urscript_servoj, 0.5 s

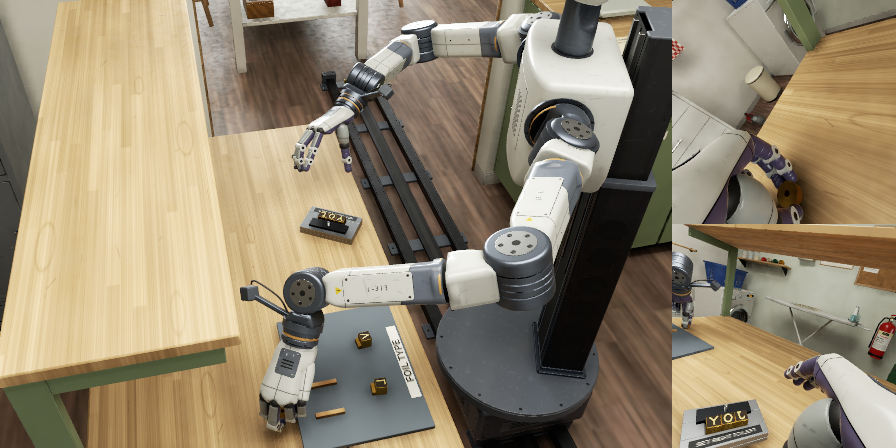R joints 68 31 -75 107 -123 35 -134, 526 92 103, -3 57 -82, 73 57 37, 96, tips 15 -12 123, 21 106 124, 4 106 125, -13 107 122, -28 104 102. L joints 104 76 -120 80 58 -71 91, 512 662 20, 0 0 -100, -22 -98 0, 21, tips 15 -27 124, 24 -61 126, 7 -63 125, -10 -40 65, -21 -39 59. Torso joints 585. Base. Camera 326 1281 1004, 11 -74 -66, -99 -15 0
servoj([1.1892, 0.5461, -1.3133, 1.8736, -2.1467, 0.6116, -2.3316]) # right
rq_move(0) # right
set_thumb([0.015, -0.012, 0.123]) # right
set_index([0.021, 0.106, 0.124]) # right
set_middle([0.004, 0.106, 0.125]) # right
set_ring([-0.013, 0.107, 0.122]) # right
set_little([-0.028, 0.104, 0.102]) # right
servoj([1.8143, 1.3344, -2.0933, 1.3902, 1.0087, -1.2427, 1.5825]) # left
rq_move(200) # left
set_thumb([0.015, -0.027, 0.124]) # left
set_index([0.024, -0.061, 0.126]) # left
set_middle([0.007, -0.063, 0.125]) # left
set_ring([-0.010, -0.040, 0.065]) # left
set_little([-0.021, -0.039, 0.059]) # left
set_torso([0.585])
set_base([0.000, 0.000, 0.0000])

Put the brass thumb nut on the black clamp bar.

servoj([1.8405, 1.3449, -2.0707, 1.3999, 1.0089, -1.2814, 1.5539]) # left
rq_move(242) # left
set_thumb([0.017, -0.043, 0.120]) # left
set_index([0.023, -0.052, 0.123]) # left
set_middle([0.006, -0.056, 0.122]) # left
set_ring([-0.010, -0.040, 0.059]) # left
set_little([-0.020, -0.039, 0.054]) # left
set_base([0.000, 0.000, 0.0001])
